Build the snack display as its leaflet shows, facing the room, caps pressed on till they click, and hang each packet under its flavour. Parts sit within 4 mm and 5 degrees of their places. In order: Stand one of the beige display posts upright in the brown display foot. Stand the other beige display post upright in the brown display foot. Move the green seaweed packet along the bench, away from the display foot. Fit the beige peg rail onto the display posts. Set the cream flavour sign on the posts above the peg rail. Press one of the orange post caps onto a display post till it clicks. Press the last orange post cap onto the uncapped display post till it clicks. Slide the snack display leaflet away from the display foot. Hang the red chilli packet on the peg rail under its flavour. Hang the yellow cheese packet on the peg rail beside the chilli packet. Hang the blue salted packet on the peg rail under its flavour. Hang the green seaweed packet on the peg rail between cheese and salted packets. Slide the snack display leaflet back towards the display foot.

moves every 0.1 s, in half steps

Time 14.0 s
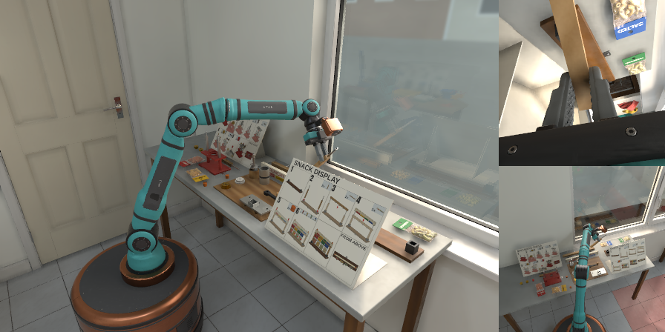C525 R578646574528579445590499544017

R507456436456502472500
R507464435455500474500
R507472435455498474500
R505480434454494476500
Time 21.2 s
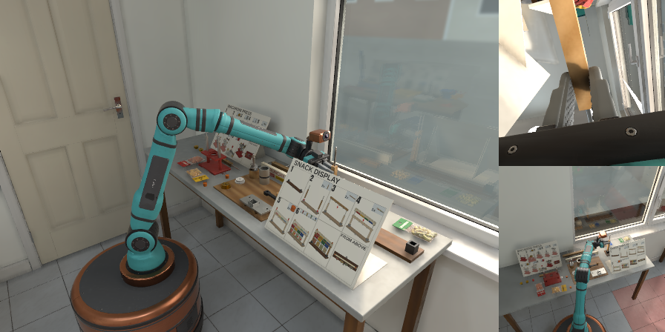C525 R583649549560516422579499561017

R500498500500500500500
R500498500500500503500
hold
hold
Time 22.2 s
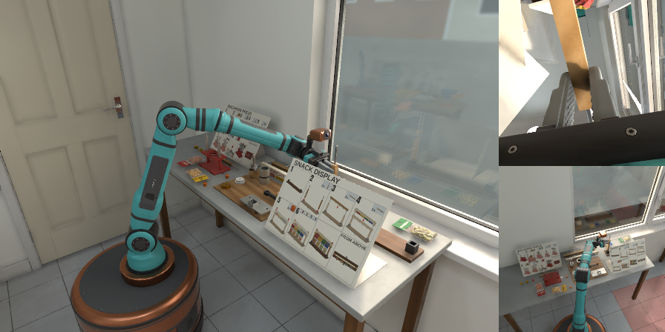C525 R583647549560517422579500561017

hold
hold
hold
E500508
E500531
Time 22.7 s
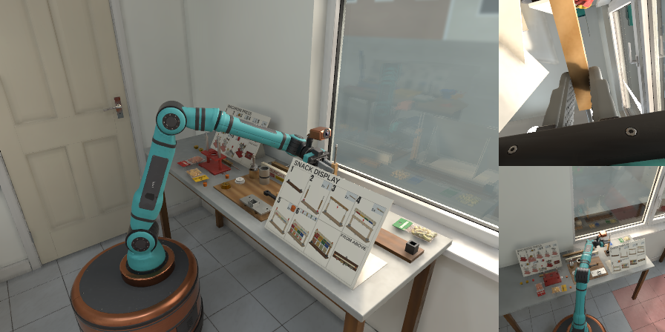C525 R583647549560517422579500561017

E500564
E500596
E500616
E500617
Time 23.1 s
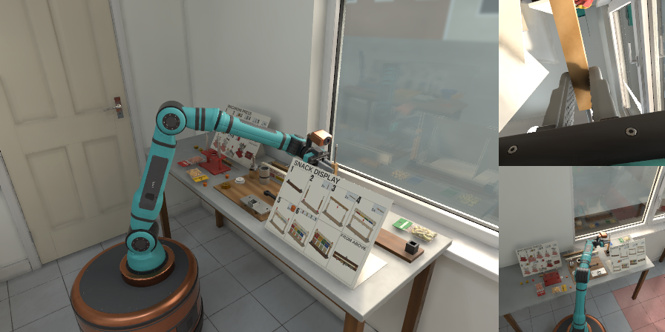C525 R583647549560517422579500561017

E500600
E500567
hold
hold
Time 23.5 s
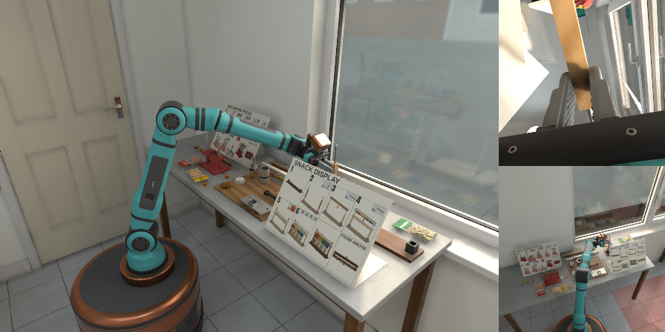C525 R583647549560517422579500561017

hold
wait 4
R497500500
R496506499
R496510499
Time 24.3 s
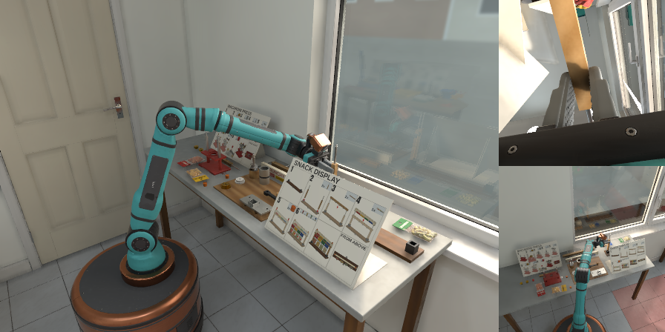C525 R583647549560517422579500561017

R494512498500500503500
R496512499
R496512499
R496512499
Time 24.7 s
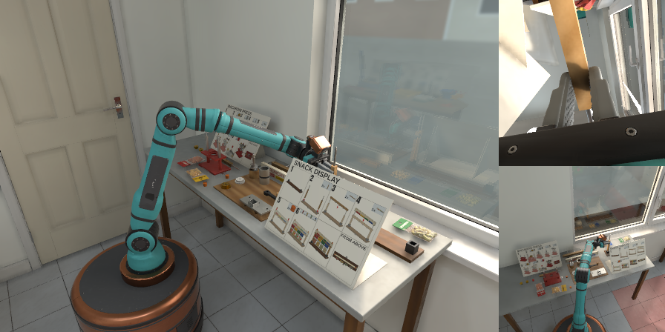C525 R583649548560518422579500561017

R497514500
R497514500
R497512500
R497512500
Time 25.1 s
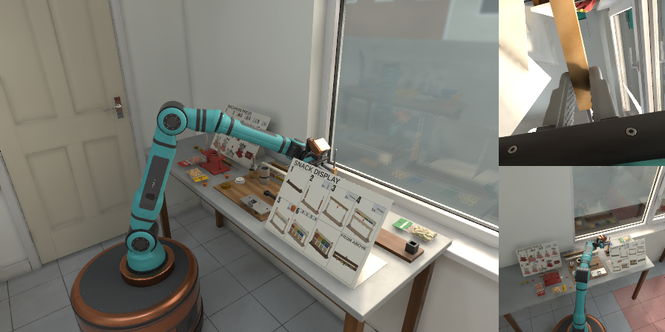C525 R582652548560518422579500561017

R497512500
R497512500
R497512500
R497512500
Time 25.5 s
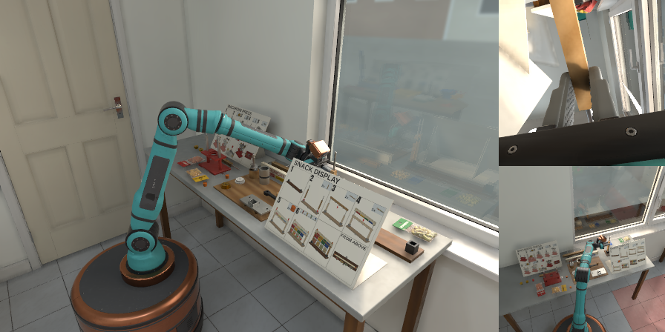C525 R582654548560518422579500561017

R497512500
R497512500
R497512500
R497512500
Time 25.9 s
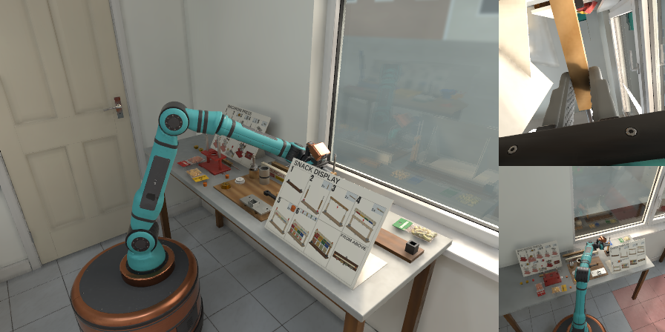C525 R582657548560518422579500561017

R497508500
hold
hold
R497500500500500500523
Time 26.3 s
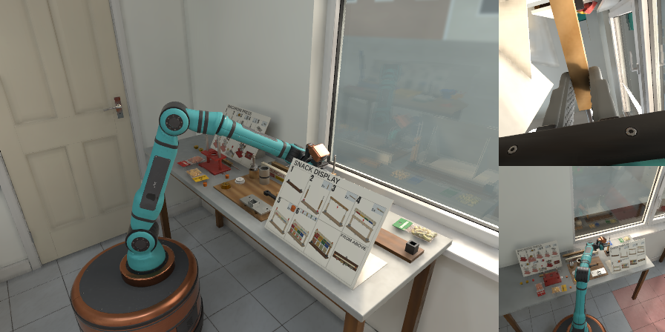C525 R582658548560518422579500561017

hold
hold
hold
R495494504
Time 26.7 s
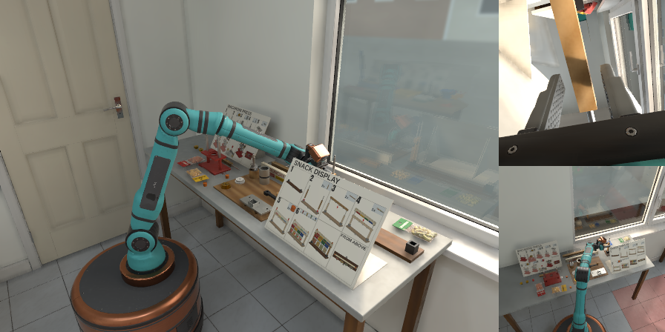C525 R582658548560518422579500561040

R485490519
R471482538499498502500
R463470552497496513500
R459456559492492527500
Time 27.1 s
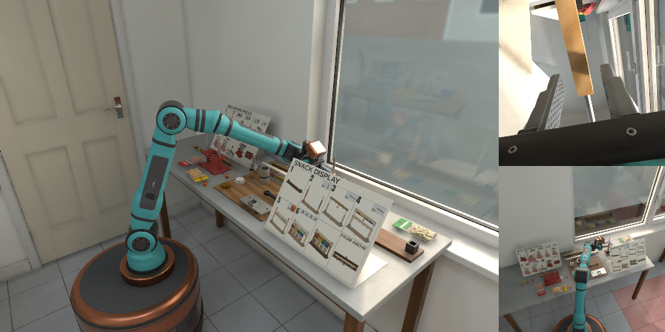C525 R578656554560519423579503562040

R453444570489486540500
R445436584485480544500
R435434597486476545500
R428438605486474543500
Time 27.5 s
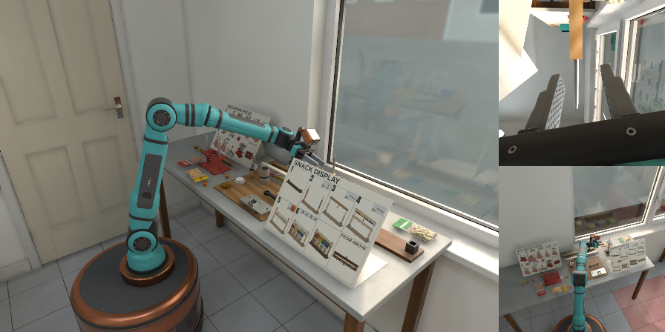C525 R570647567562528427568526568040

R423446606487470540500
R418454609488468539500
R414460609489466539500
R413468610488464540500
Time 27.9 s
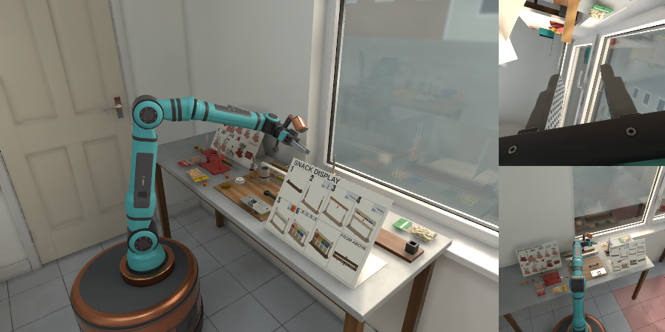C525 R557639584567537436548544576040

R410476610488462540500
R407480611488462539500
R406484612488460539500
R405490612488458539500
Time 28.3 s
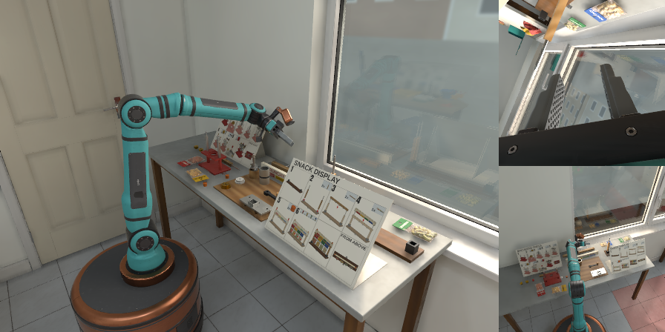C525 R543636602570547447521557579040

R402494610488456542500
R402498607487456542500
R402500606487454542500
R403504605488454540500
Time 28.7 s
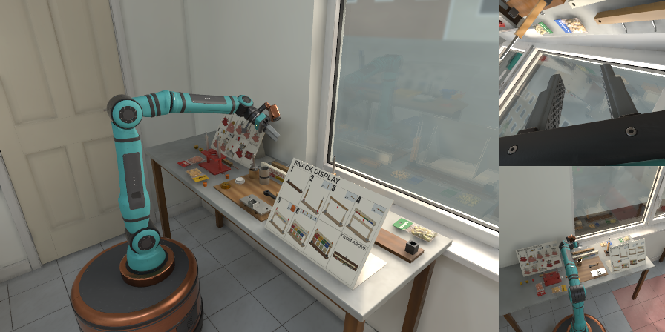C525 R528636619570559460488565575040

R404506603488454539500
R405508602490454539500
R404510601489454539500
R404512599489452539500
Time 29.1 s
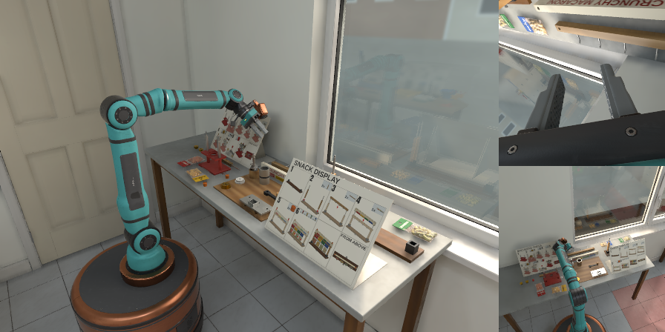C525 R513638635565571472457564564040

R405516597489452538500
R404518595488452539500
R404518594490452537500
R404520594489452536500
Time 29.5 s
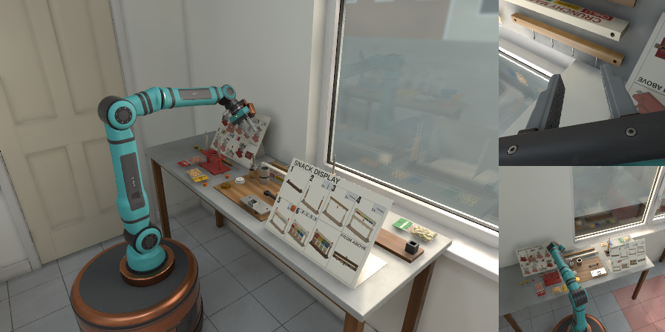C525 R498641651555582483431556545040

R404522593489452537500
R404524593489450537500
R404526593490450536500
R405528590490450536500
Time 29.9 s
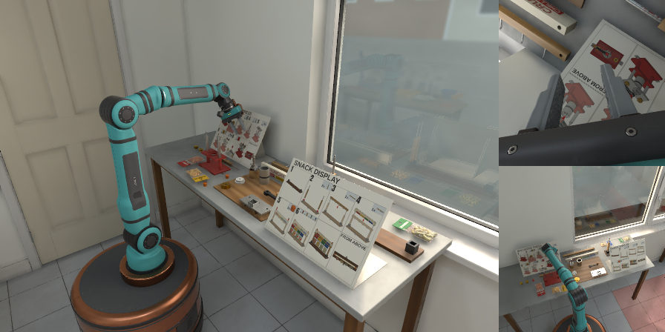C525 R483644666543590490412544520040

R406532589491450536500
R404536589490450534500
R404538588491450533500
R406542586491448532500
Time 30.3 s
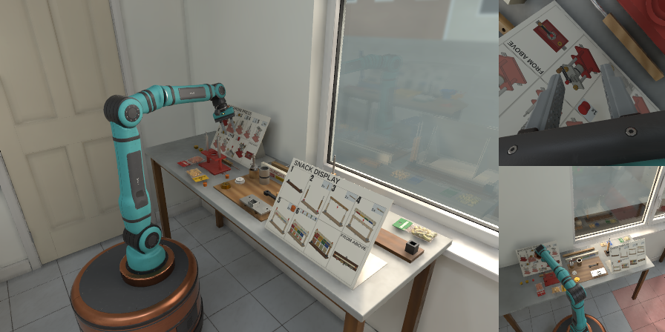C525 R468650680528596495404528492040

R410548584492448534500
R413554582494448533500
R417562575496448532500
R424574570498448531500
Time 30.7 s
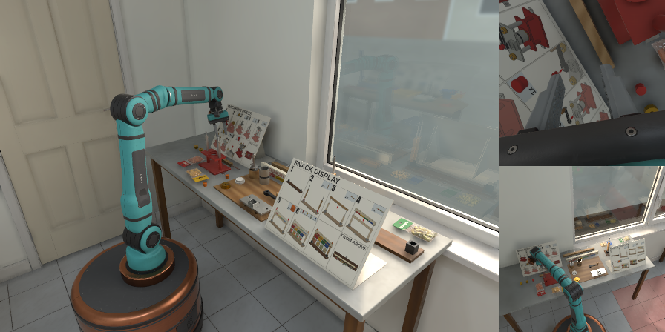C525 R455659693513599497408510463040

R437588556501448528500
R454600541503454523500
R472604524502468517500
R485602509504482509500
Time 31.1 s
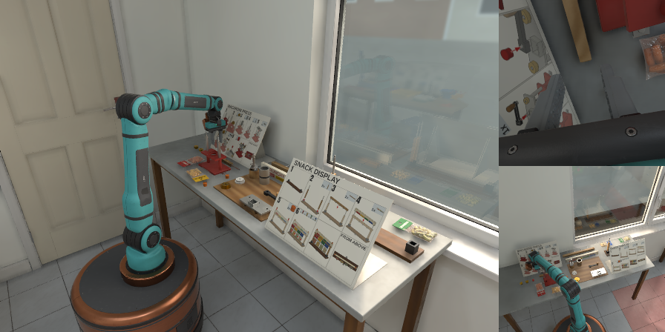C525 R448674699501600499418500443040

R493586503
R497564498502498501500
R500538497
hold
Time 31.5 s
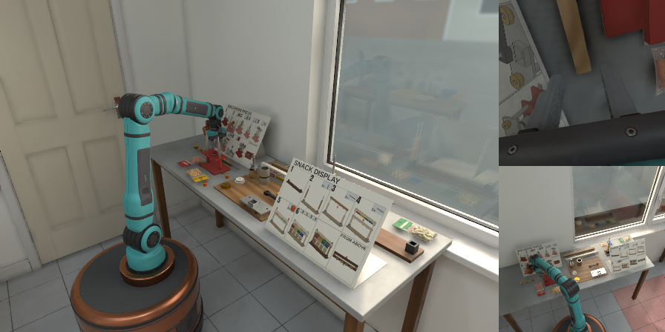C525 R447685700500600499419500441040

hold
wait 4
R498498496
hold
hold
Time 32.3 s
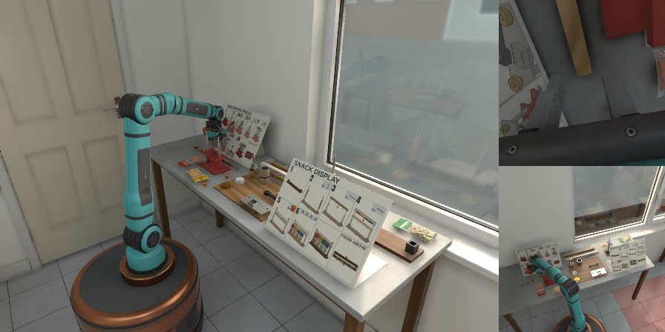C525 R447685700500600499419500441040

R500498497
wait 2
E500491
R500496497 E500468
E500435
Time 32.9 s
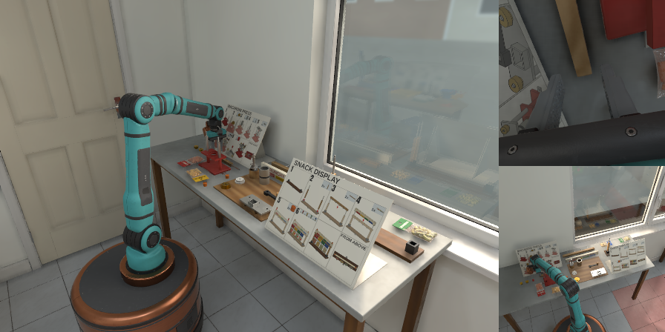C525 R447685700500600499419500441040

E500404
E500384
E500383
E500400
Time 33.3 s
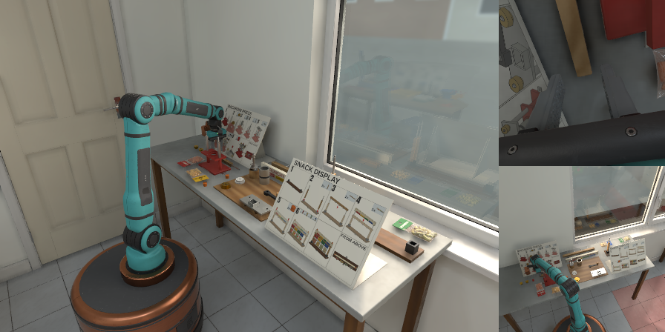C525 R447685699500600499419500441040

E500434
hold
hold
hold
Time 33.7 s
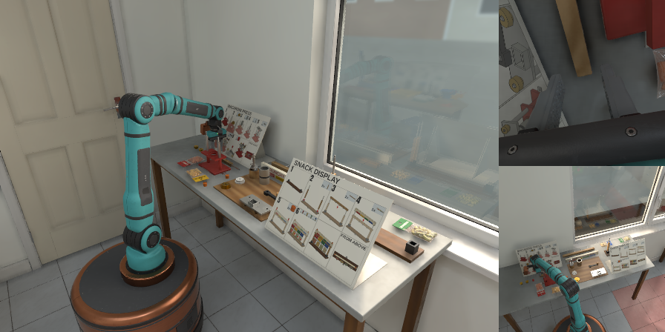C525 R447685699500600499419500441040

hold
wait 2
R501512491500500500488
R505524486502498501500
R505536486
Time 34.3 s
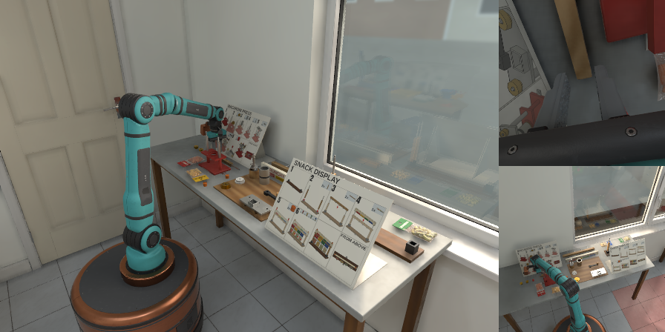C525 R448687699500600499419500441028

R503540490
R500538493
R501534496
R500520497
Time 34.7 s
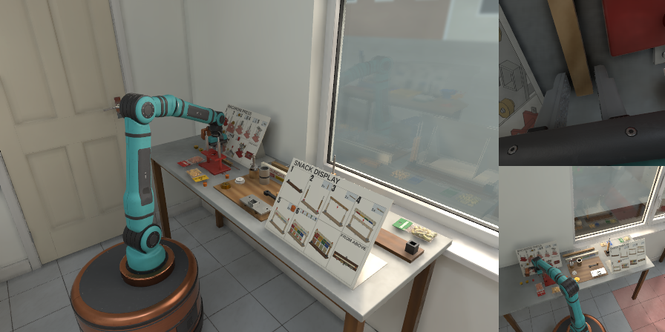C525 R448693698500600500420500440028

hold
hold
hold
R498498499500500500472
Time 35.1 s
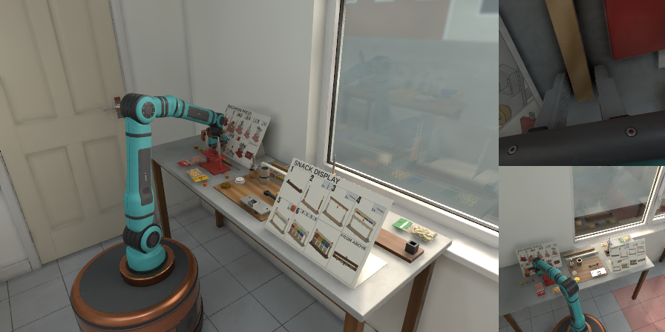C525 R448695698500600500420500440028

hold
hold
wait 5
R500494497
R498472499
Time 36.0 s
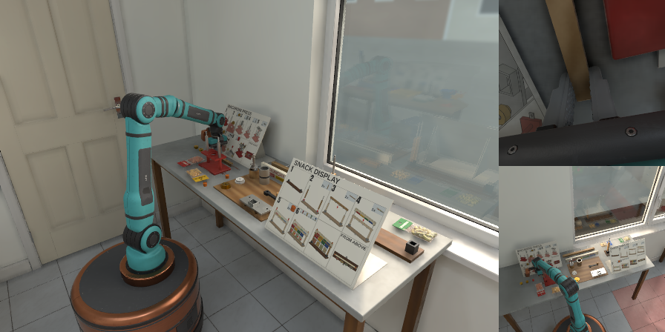C525 R448695698500600500420499440017

R496442502
R484408511501500498500
R473386523
R460376537502500497500
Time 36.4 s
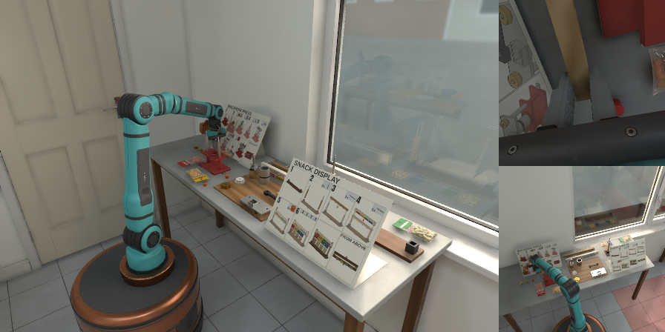C525 R446681700500600500420500440017

R449376549504500498500
R439380559505500496500
R432386564507500498500
R428392571507500498500
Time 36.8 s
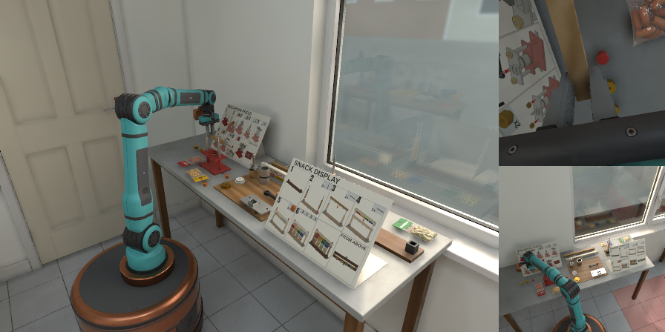C525 R437663710502600503420503441017

R425398574508500499500
R420404580508502499500
R418412584510506500500
R410424588510512500500
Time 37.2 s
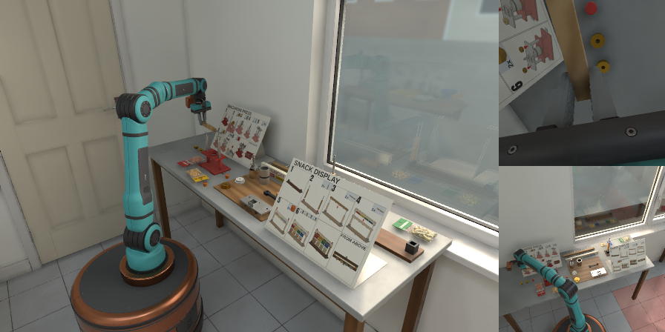C525 R424648723503600507419507442017

R406442593509520501500
R399470593505526503500
R396502590501532506500
R398538581499534506500
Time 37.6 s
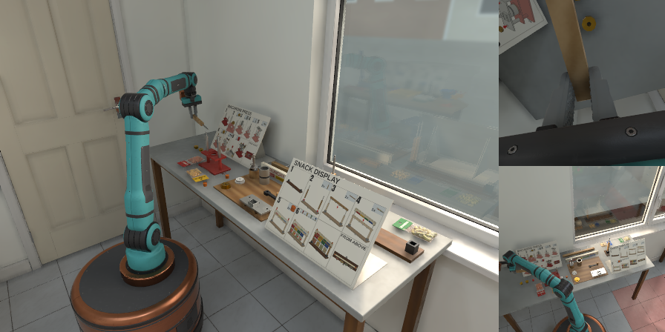C525 R409644737503600509411507455017

R401564569496534507500
R407586560493532505500
R412598550491530505500
R418608544490528505500
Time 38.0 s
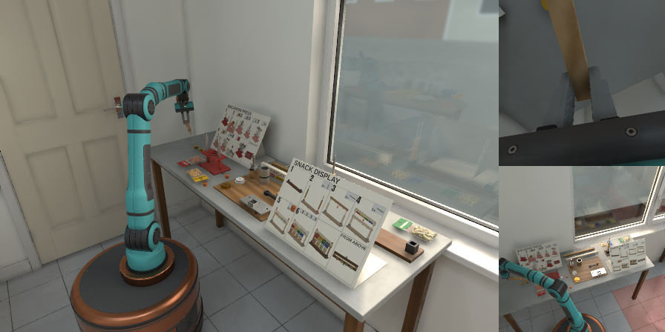C525 R394658747501600505404502471017

R422612540492526504500
R430616534493522502500
R438614528496518501500
R455600519496514501500
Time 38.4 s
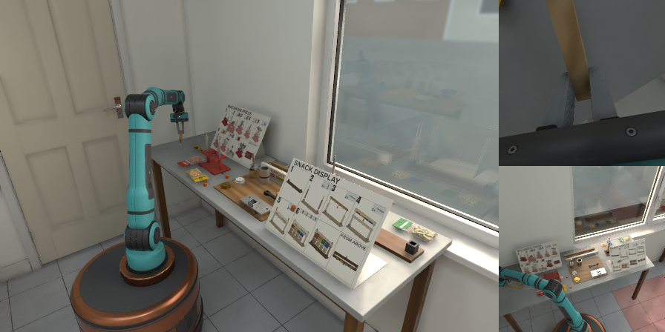C525 R384676753500600501401500483017

R472578511498512502500
R485548504
R494522501500504500500
hold
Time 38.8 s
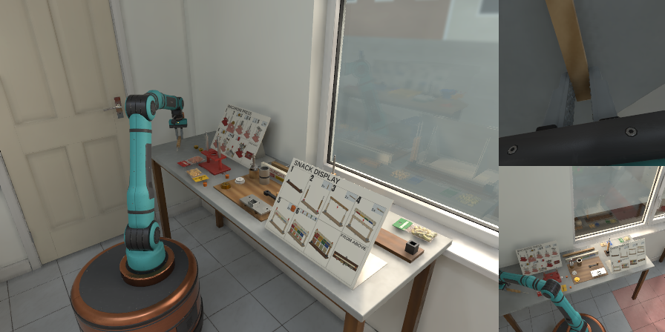C525 R381685754500600500401500487017

hold
hold
hold
R499516494
R499536490
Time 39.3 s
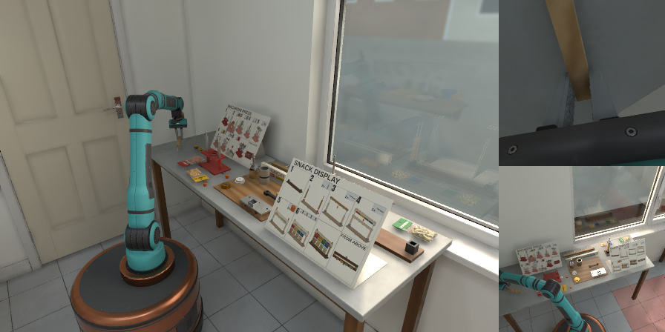C525 R381685754500600500401500487017

R500552488
R499552490
R498538498
R497520506
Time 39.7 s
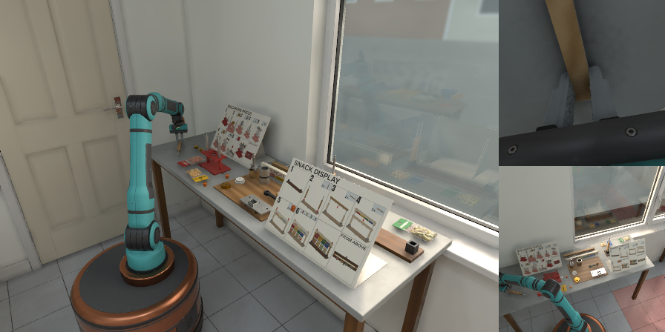C525 R381694753500600500401500487017

hold
R499500504
hold
hold
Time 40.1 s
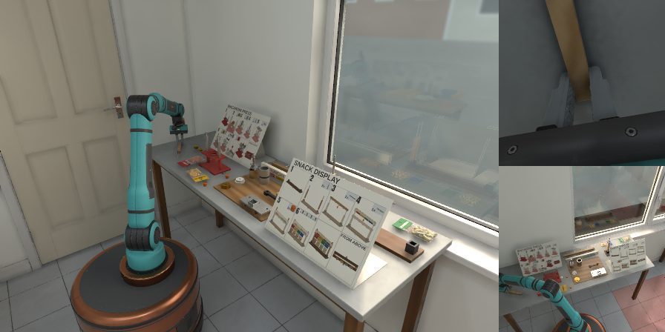C525 R381695754500600500401500487017

hold
R498498500500500500529
hold
hold
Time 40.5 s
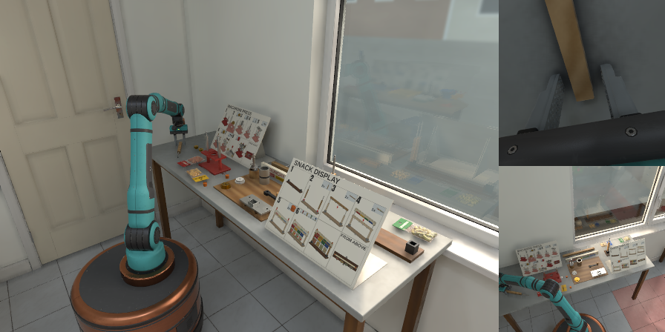C525 R381695755500600500401500487046

hold
R498492498
R498470498
R501444496502500500500
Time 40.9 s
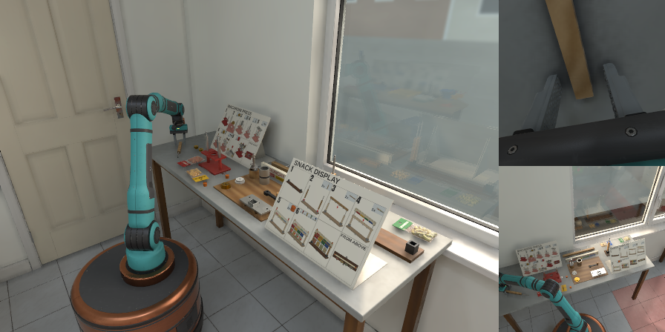C525 R381693755500600500401500487046

R502418486513496506500
R504404472525494511500
R506402452536492515500
R509406437542492516500
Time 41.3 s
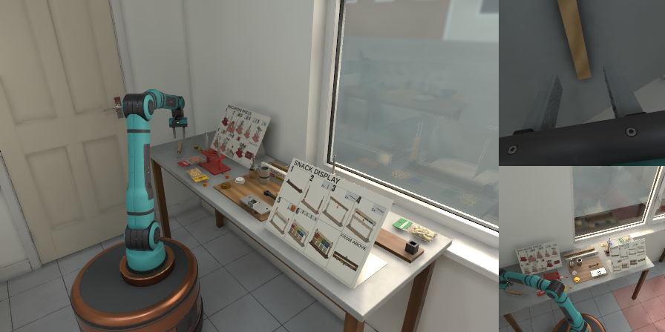C525 R382679750494599513401496484046

R512418425546494515500
R516432418548496514500
R517446410551498511500
R517460403551500510500
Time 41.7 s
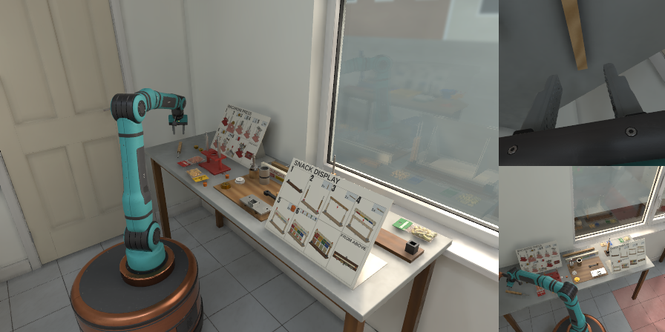C525 R384669738486591538402493480046

R515476399550504506500
R511494398551508503500
R506518405547514498500
R502540421544516495500
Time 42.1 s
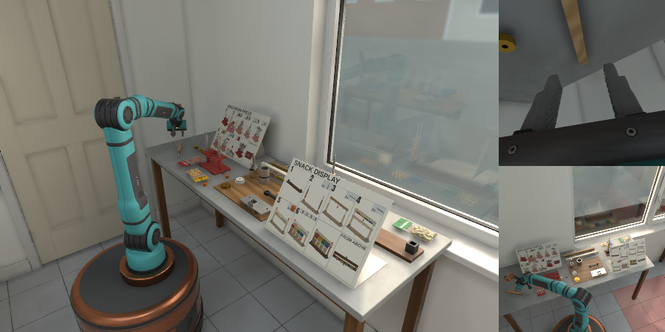C525 R386669723487577562402497483046

R498564457531514496500
R495578491
R496576514
R495562520
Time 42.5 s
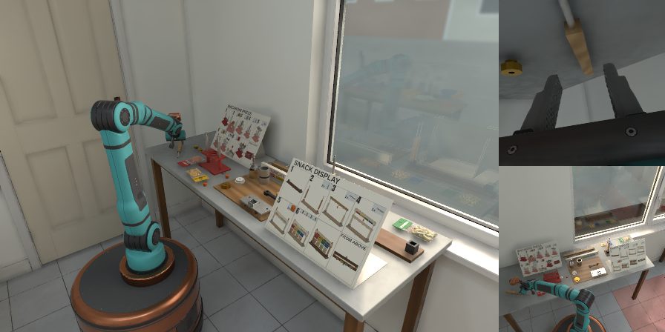C525 R386680721491571570401500487046

R498538514
R497518506
hold
hold
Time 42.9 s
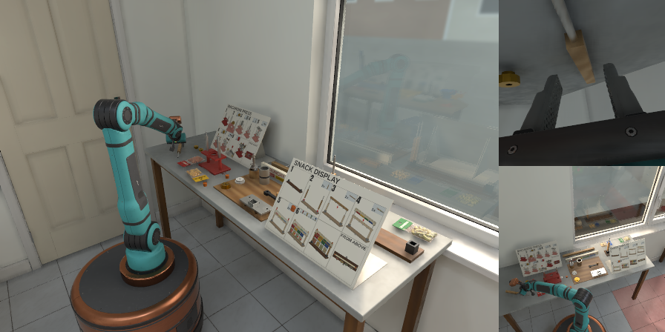C525 R385684722491571570401500487046

hold
R498512504
R497526508
R496536514
R496538514
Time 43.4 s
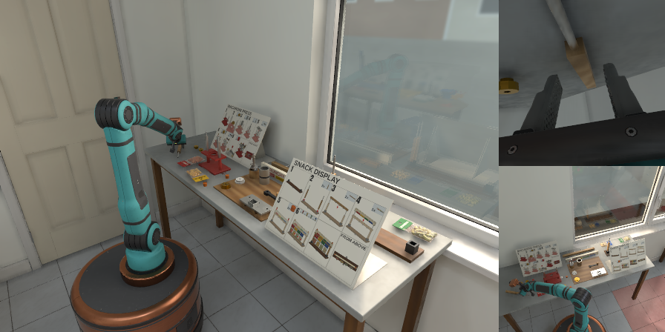C525 R385687723491571570401500487046

R498534512
R499530510
hold
R498508502
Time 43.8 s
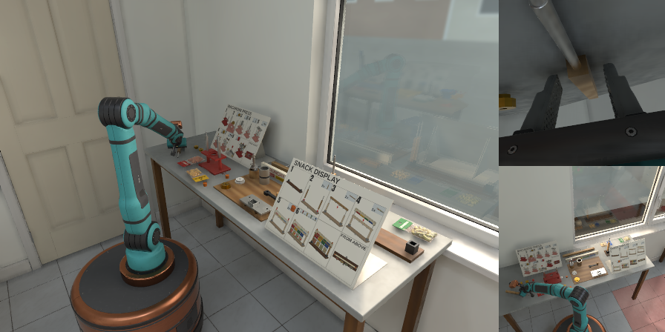C525 R385693725491571570401500487046

hold
hold
hold
R498498500500500500460
R498498500500500500460
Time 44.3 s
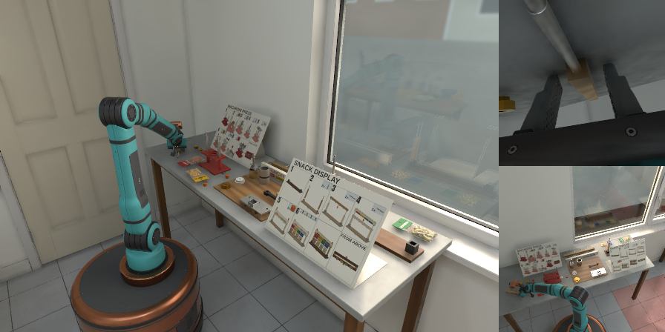C525 R385693726491571570401500487044

R498498498500500500460
R500496498500500500478
hold
hold
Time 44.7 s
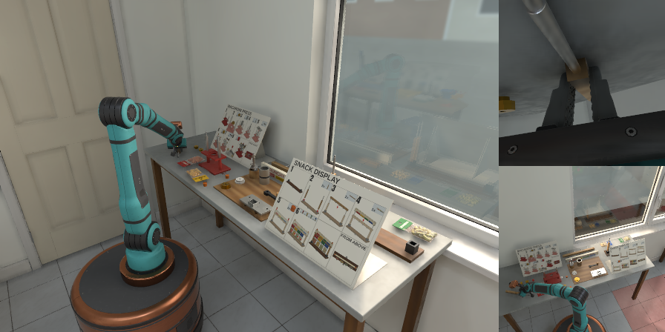C525 R385693726491571570401500487017

hold
R498498498
hold
hold
R499486496
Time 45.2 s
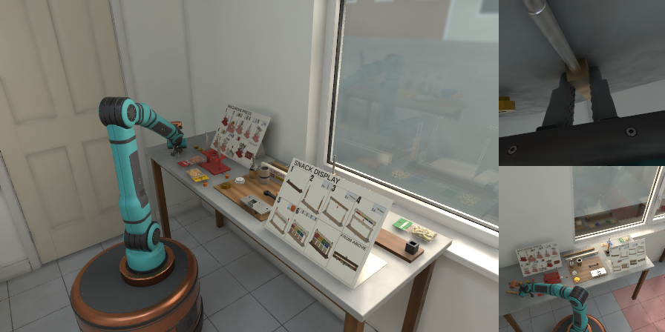C525 R385693726491571570401500487017

R499464494
R495442479492498501500
R490426452481498504500
R486422422473498505500
